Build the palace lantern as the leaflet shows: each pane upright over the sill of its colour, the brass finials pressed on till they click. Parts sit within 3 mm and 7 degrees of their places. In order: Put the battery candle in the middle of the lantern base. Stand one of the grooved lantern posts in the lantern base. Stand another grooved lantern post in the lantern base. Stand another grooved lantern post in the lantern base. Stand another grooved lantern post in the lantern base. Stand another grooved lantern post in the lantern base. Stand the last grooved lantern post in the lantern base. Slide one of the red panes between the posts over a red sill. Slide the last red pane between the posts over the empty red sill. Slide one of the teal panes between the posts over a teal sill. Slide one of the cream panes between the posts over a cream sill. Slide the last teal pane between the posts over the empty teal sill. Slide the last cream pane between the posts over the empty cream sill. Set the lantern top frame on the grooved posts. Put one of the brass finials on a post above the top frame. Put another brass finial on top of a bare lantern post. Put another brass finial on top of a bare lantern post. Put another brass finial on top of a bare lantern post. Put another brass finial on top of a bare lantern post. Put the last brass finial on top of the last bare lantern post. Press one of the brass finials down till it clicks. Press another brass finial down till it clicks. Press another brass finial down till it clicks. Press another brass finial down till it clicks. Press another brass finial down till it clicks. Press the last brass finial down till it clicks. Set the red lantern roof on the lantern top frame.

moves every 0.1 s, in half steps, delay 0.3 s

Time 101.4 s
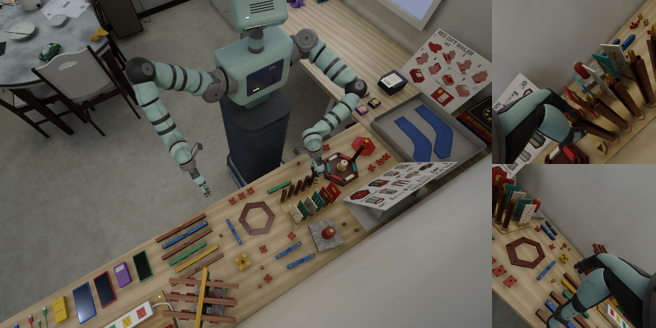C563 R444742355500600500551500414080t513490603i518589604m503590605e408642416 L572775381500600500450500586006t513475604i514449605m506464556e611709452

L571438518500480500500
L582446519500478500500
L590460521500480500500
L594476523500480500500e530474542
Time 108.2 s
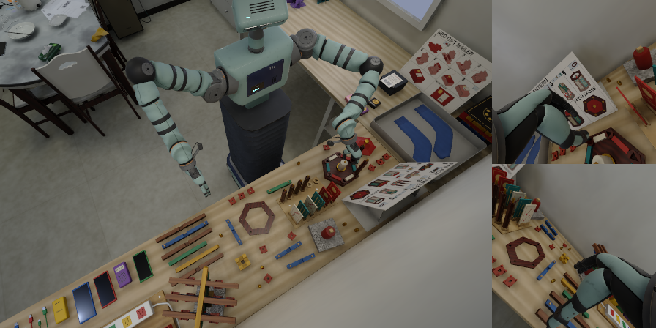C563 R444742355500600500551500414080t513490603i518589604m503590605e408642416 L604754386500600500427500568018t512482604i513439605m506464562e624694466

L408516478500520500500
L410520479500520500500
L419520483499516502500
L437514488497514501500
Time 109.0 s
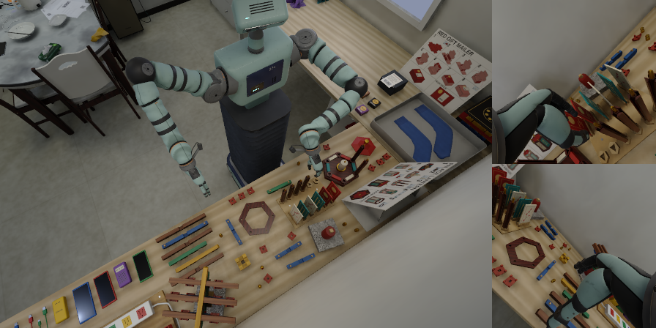C563 R443742355500600500551500414080t513490603i518589604m503590605e408642416 L564761376500600500448500586018t512482604i513439605m506464562e607702446

hold
hold
hold
hold
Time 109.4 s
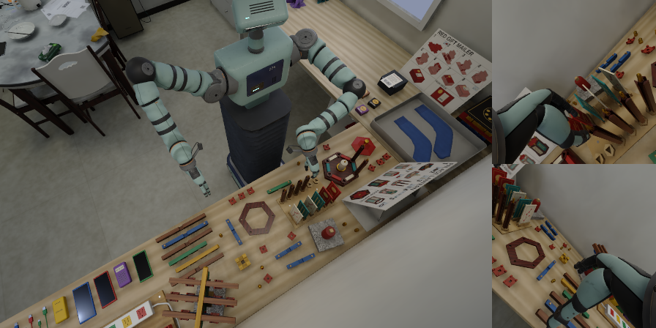C563 R444742355500600500551500414080t513490603i518589604m503590605e408642416 L562761375500600500450500587018t512482604i513439605m506464562e606702445

hold
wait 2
L503496504
hold
hold
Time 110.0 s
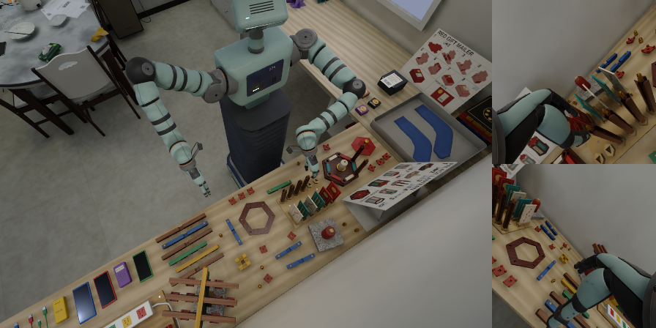C563 R444742355500600500551500414080t513490603i518589604m503590605e408642416 L562761375500600500450500587018t512482604i513439605m506464562e606702445

hold
L501514503
L501532503
L503544504e493524501
L501548503e491524500
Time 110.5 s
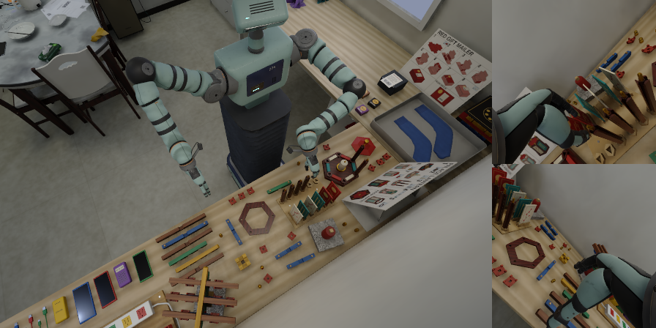C563 R444742355500600500551500414080t513490603i518589604m503590605e408642416 L563761375500600500450500587018t512482604i513439605m506464562e606702445

L501540503
L500526504
L500510504
L501500503
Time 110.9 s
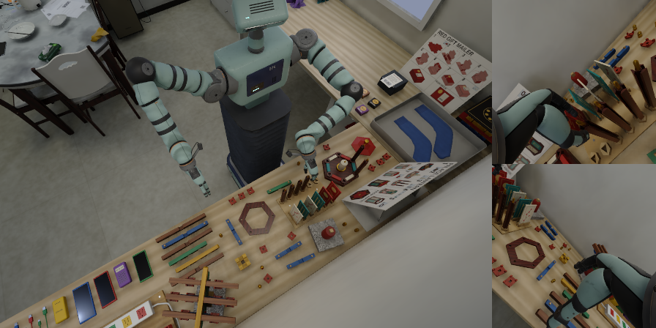C563 R444742355500600500551500414080t513490603i518589604m503590605e408642416 L563771375500600500450500586018t512482604i513439605m506464562e604707445

hold
Lt500495500i500505500
hold
Li500505500
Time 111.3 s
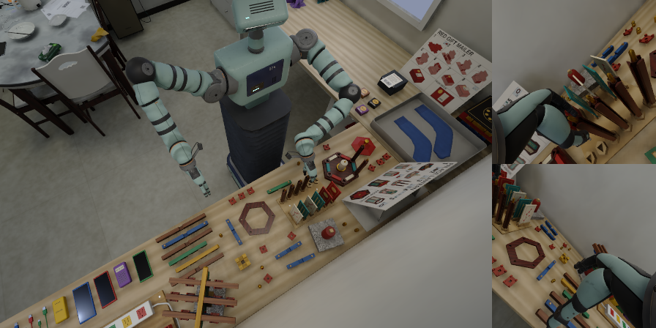C563 R444742355500600500551500414080t513490603i518589604m503590605e408642416 L563775375500600500450500587018t512482604i513439605m506464562e604710445

Lt500497500i500505500
Lt500497500i500505500
Li501505500
Lt500501500i500501500
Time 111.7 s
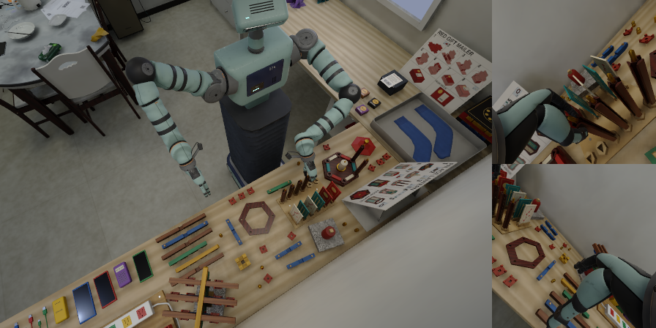C563 R444742355500600500551500414080t513490603i518589604m503590605e408642416 L563775375500600500450500587011t513477604i513444605m506464562e604710445

Lt501496499i501505498
Lt501491498i501509497m500500498
Lt501488497i502511496m500500497
hold
Lt501488497i502511497m500500497
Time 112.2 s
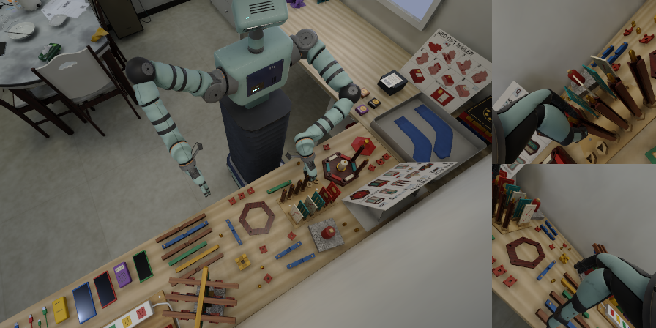C563 R444742355500600500551500414080t513490603i518589604m503590605e408642416 L563775375500600500450500587009t513477604i513448605m506464562e604710445

hold
Lm500500497
Lt501491497i501509497
L502484505t500495498i500505498m500500497
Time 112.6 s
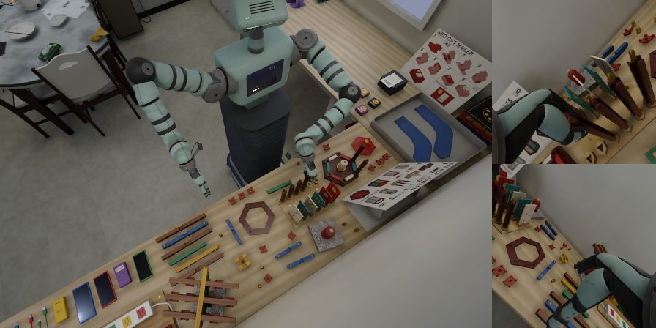C563 R444742355500600500551500414080t513490603i518589604m503590605e408642416 L563775375500600500450500587006t513475604i514449605m506463558e604710445

L505458507500496500500t500495499
L520438519500492500500m500499499
L539430538500486500500
L558432554500480500500t501493498i501506498
L571440563500480500500t501491498i501508498m500500499e554448548
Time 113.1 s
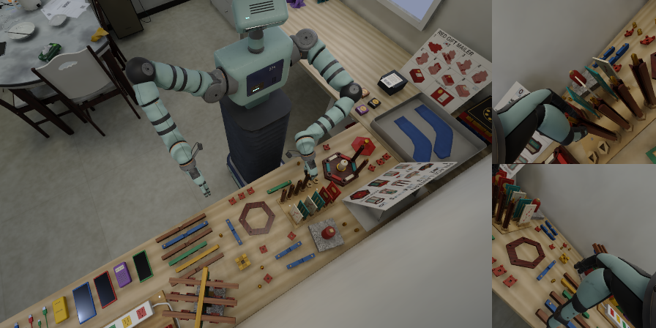C563 R444742355500600500551500414080t513490603i518589604m503590605e408642416 L564769376500600500448500585007t513476604i513448605m506463554e607705446

L576456570502480501500t501490497i501509497
L579474574502480501500t501489497i502511497
L583486574501480498500t501488496i502512496
L583494576501478498500t501488496i502513496
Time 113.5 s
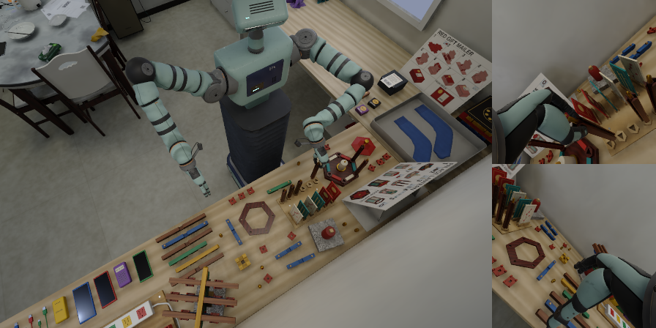C563 R444742355500600500551500414080t513490603i518589604m503590605e408642416 L575757386500600499438501579007t513475604i513448605m506462554e616697454

L583504576502478501500
L583514576502480501500m500499499
L579526574503480499500
L576540570501480498500
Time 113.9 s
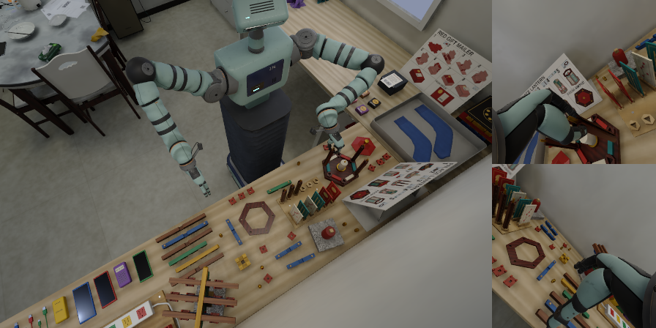C563 R444742355500600500551500414080t513490603i518589604m503590605e408642416 L592753402500600499427501568006t513474604i513449605m506463553e627692470

L564544560500482500500
L547540544500484500500t501489497i502511496
L528530525500490500500t501491498i502510497
L512512511501496498500t500495499i501506498
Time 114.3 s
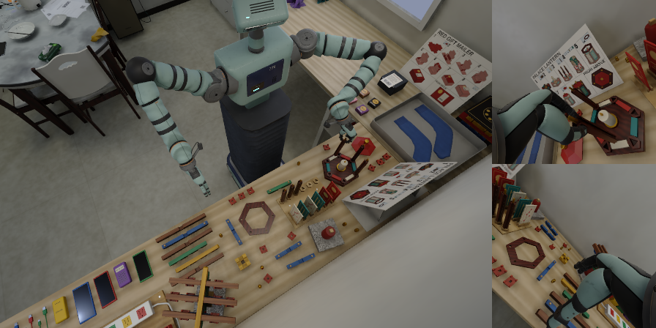C563 R444742355500600500551500414080t513490603i518589604m503590605e408642416 L610759418500600500417500556007t513475604i513449605m506462553e633692489

Li500505499m500501501
L497496501
Lm500501502
hold
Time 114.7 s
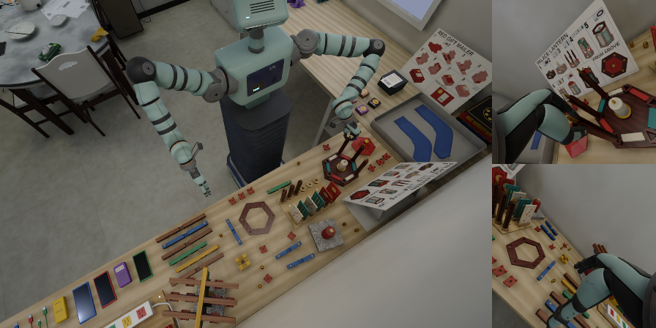C563 R444742355500600500551500414080t513490603i518589604m503590605e408642416 L617766424500600500413500550008t513475604i513449605m506462553e634695495

hold
L497496501
hold
hold
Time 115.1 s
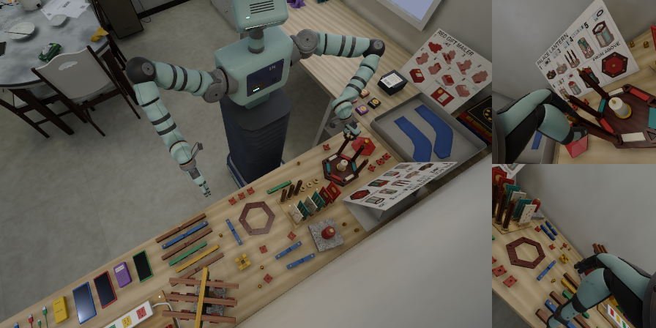C563 R444742355500600500551500414080t513490603i518589604m503590605e408642416 L617766424500600500413500550007t513475604i513448606m506463554e634695495

hold
hold
L501498503
hold
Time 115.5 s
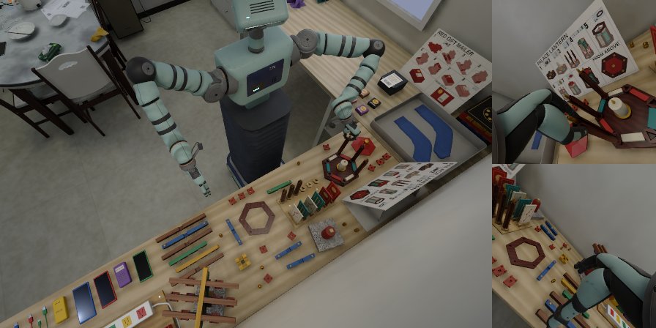C563 R444742355500600500551500414080t513490603i518589604m503590605e408642416 L617766424500600500413500550007t513475604i513448606m506463554e634695494

hold
hold
L499498502498502499500
L501500503496506498500
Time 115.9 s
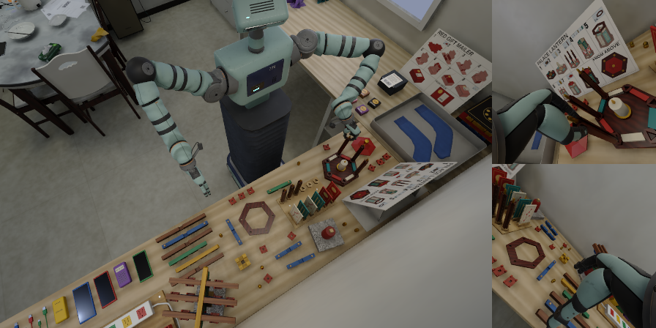C563 R444742355500600500551500414080t513490603i518589604m503590605e408642416 L617766424500600500413500550007t513475604i513448606m506463554e634695494

L500502504496508498500
L500504504
L501508503
L499508502
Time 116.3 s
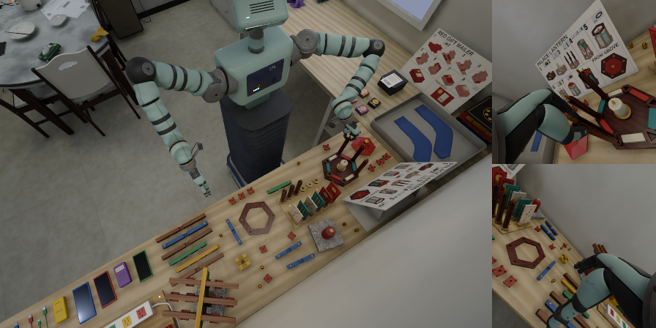C563 R444742355500600500551500414080t513490603i518589604m503590605e408642416 L617766424501600499414501551007t513475604i513448606m506463554e634695495

L497508501
L499508502
L501506503
L501506503
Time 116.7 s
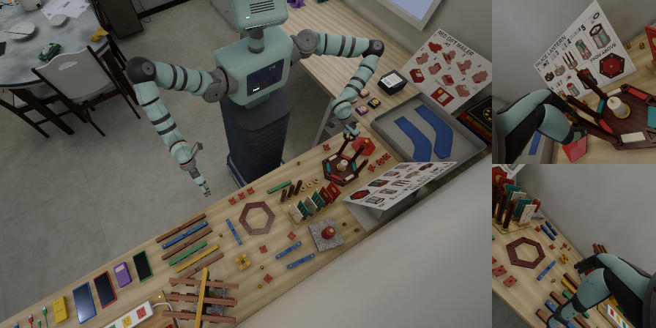C563 R444742355500600500551500414080t513490603i518589604m503590605e408642416 L617768424501600498415502553007t513475604i513448606m506463554e634696496

L499506502
hold
hold
hold
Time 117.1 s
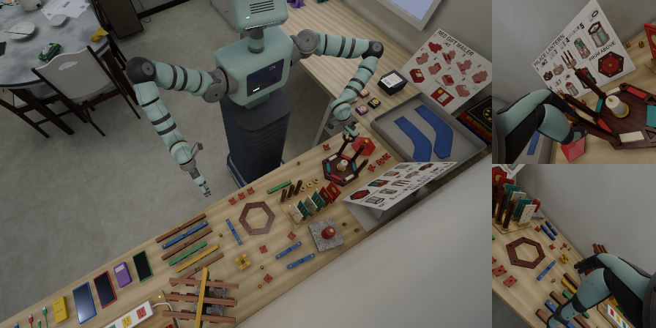C563 R444742355500600500551500414080t513490603i518589604m503590605e408642416 L617771424501600498415502553007t513475604i513448606m506463554e634697495

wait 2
Lt500497499i500503499
Lt500501500i500501500
Li500499500
Lt500502500i500498500
Lt500502500i500497500
Lt500503500i500497500
Li500495500m500500502
Lt500501500m500502503
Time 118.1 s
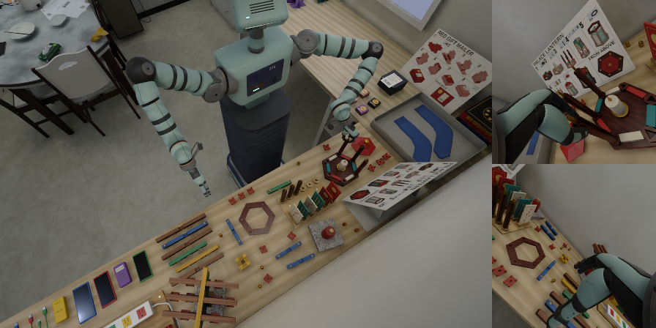C563 R444742355500600500551500414080t513490603i518589604m503590605e408642416 L617771424501600498415502553010t513477604i513446606m506463555e634698495

Li500498499m499500505
Lm499500505
Lm500499504
Lm500500502
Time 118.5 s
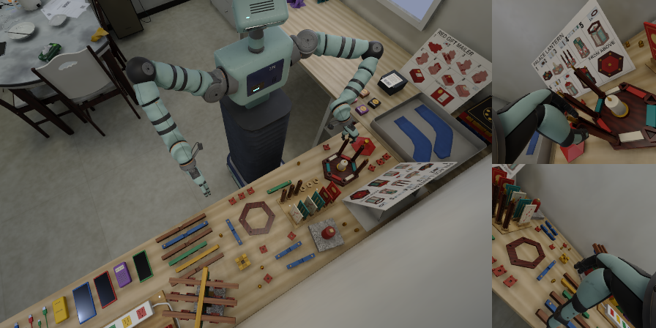C563 R444742355500600500551500414080t513490603i518589604m503590605e408642416 L617771424501600498415502553014t513479604i513441606m506464557e634698495

Lm500500502
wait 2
L499470502t500503500i500498500e502478501
L497442501e503460504
L487434491500504500500t500502500
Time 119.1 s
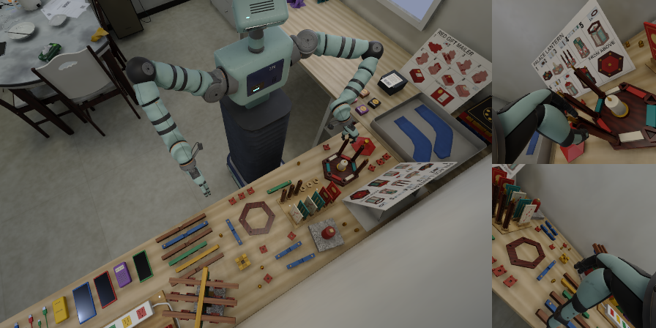C563 R444742355500600500551500414080t513490603i518589604m503590605e408642416 L617771424501600498415502553014t513479604i513441605m505464562e634698495

L470436476500510500500
L446452457500514500500
L427472440502516501500
L418484431502518501500
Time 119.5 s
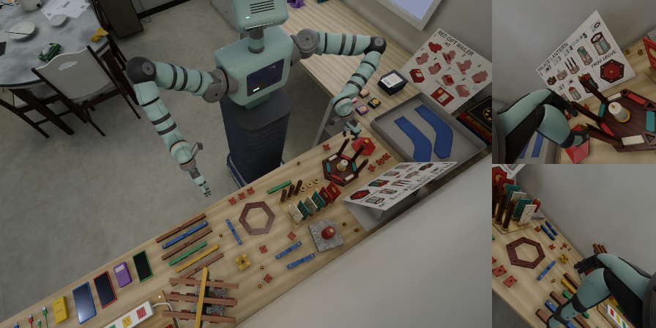C563 R444742355500600500551500414080t513490603i518589604m503590605e408642416 L615760422501600498417502555018t512482604i513439605m505464563e634692495

L417488430500518500500
L416490432500516500500
L416494432500518500500
L417500433499518502500e453510420
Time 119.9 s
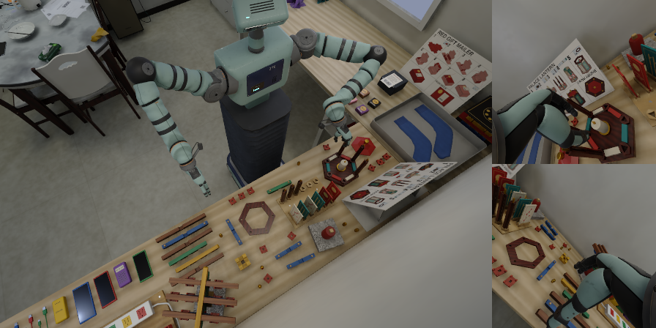C563 R444742355500600500551501414080t513490603i518589604m503590605e408642416 L596754406501600499425501567018t512482604i513439605m505464563e629692475

L417506433499518502500
L417512433499518502500
L420514432499516502500
L422518433499516502500
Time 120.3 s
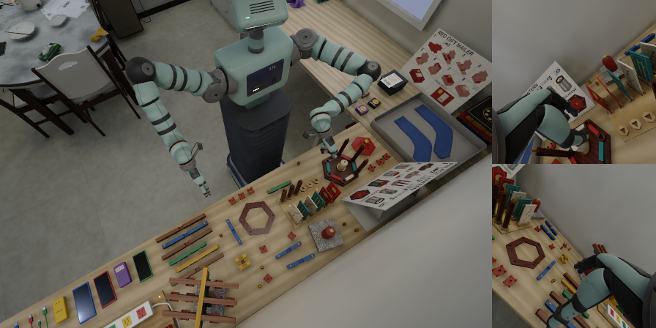C563 R444742355500600500551500414080t513490603i518589604m503590605e408642416 L580754392501600500434501575018t512482604i513439605m505464563e621694461

L422520438499518502500
L436518449497516501500
L454514463497510501500
L478506482
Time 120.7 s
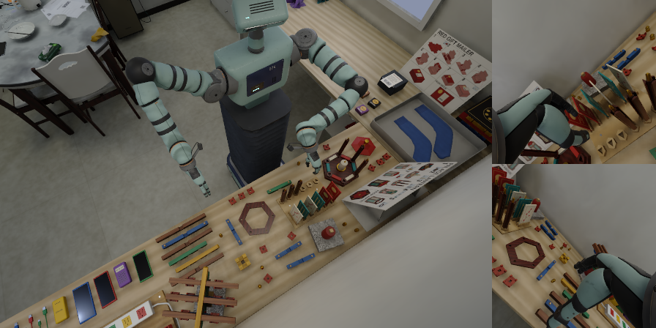C563 R443742355500600500551500414080t513490603i518589604m503590605e408642416 L561758377500600501444499583018t512482604i513439605m505464563e607699445

L496500495497502501500
hold
hold
hold
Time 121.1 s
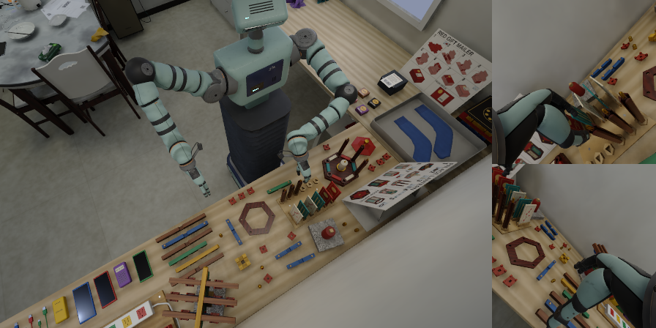C563 R443742355500600500551500414080t513490603i518589604m503590605e408642416 L553761369500600501449499586018t512482604i513439605m505464563e597703439

hold
hold
hold
hold
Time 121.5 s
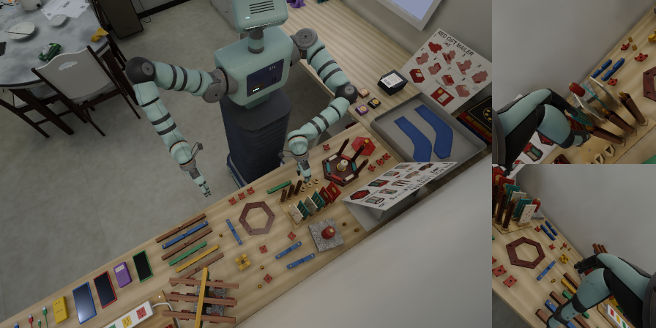C563 R444742355500600500551500414080t513490603i518589604m503590605e408642416 L553761369500600500450500586018t512482604i513439605m505464563e597703439

hold
hold
hold
L503498504
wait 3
